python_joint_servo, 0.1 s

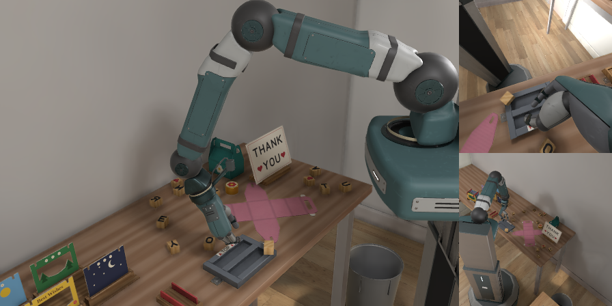R joints 7 66 92 46 -93, 440 -83 91, -36 -56 -75, -18 83 -53, 9, tips 15 29 124, 16 64 125, 6 43 72. Torso joints 829. Base. Camera 347 900 811, 9 -89 -45, -100 -9 -3
arm.servo_j([0.128, 1.153, 1.606, 0.795, -1.630])
arm.gripper.move(0.009)
arm.move_thumb(0.015, 0.029, 0.124)
arm.move_index(0.016, 0.064, 0.125)
arm.move_middle(0.006, 0.043, 0.072)
torso.move(0.829)
base.move(0.000, 0.000, 0.000)

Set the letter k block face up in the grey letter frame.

arm.servo_j([0.125, 1.157, 1.596, 0.810, -1.655])
arm.gripper.move(0.011)
arm.move_index(0.016, 0.065, 0.126)
arm.move_middle(0.006, 0.043, 0.074)
